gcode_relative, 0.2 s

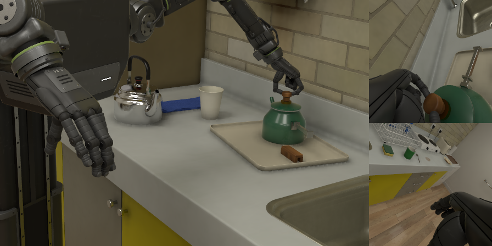R 446 -387 337, 0 0 -100, 100 0 0, 81, tips 13 -10 103, 18 89 104, 3 90 105, -11 90 102, -24 88 86. L 264 744 141, 0 1 -100, -95 -30 0, 14, tips 14 -21 90, 15 -57 90, 6 -38 53, -9 -35 47, -18 -35 43. Base. Camera 946 -929 626, -50 80 -31, 84 54 4

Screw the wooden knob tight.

T1 G91 G1 X-0.2 Y0.3 Z0.2
T2 G91 G1 X1.3 Y-0.2 Z-0.1 A-0.4 B-0.1 C-15.6 S0.3
T2 M100 (thumb) -0.5 3.0 1.5
T2 M100 (index) -0.7 -2.9 1.7
